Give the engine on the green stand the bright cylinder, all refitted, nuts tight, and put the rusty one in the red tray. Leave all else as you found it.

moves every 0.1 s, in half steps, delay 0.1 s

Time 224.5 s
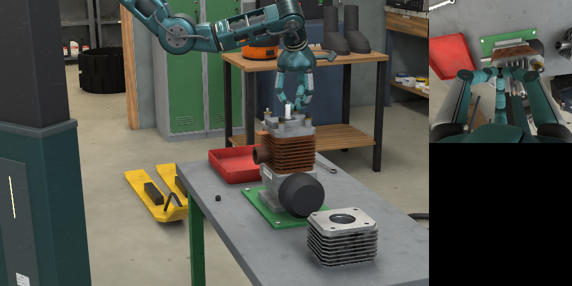C517 R548598651500600500471500404009t500486650i510506651m488507651e475550639

R498500501501482502500t500499500m499500500
R500500500500566500500
R499500498500604500500
R498498501500608500500t500496502i499500501m497502502
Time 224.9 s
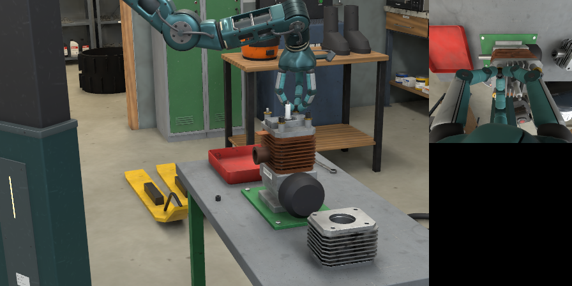C517 R548599651500600500466500406012t500485651i511506652m487508651e478547638

R498498501500608500500t500501500i496498498m502499499
R499500503499600498500t500506498i490494495m508495496
R501500502499564498500t500510495i486492491m513492492
R501500502499516498500m511493494
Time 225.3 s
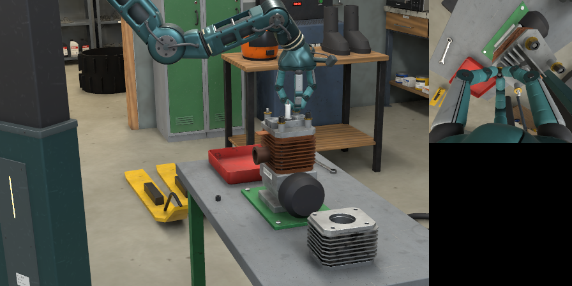C517 R548598651500600500411500455010t500486651i510506651m488507650e468556642

R501500502500458500500
R501498502500412500500t500506497
R501498502500394500500
R501498502500390500500t500505498i491495495m508496496
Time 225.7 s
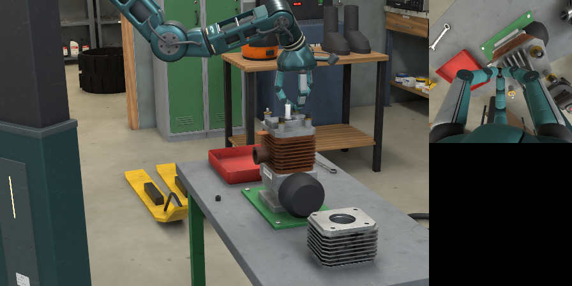C517 R548598651500600500435500424009t500486650i509505651m489507650e470554641

R500498500500390500500t500502499i497498498m503498498
R498498501502406499500t500499500i501500500m499500500
R498500501502484499500
R500500500500566500500
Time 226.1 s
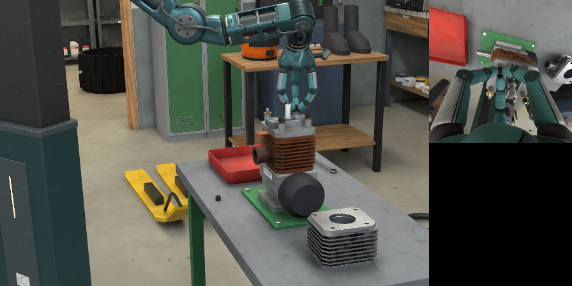C517 R548598651500600500499500400012t500485650i511506652m487507651e481544638

R497500499500602500500
R498498501500608500500t500496502i502501501m497502502
R498500501500608500500t500501500i496498498m502499499
R501500502500600500500t500506498i490494495m508495496
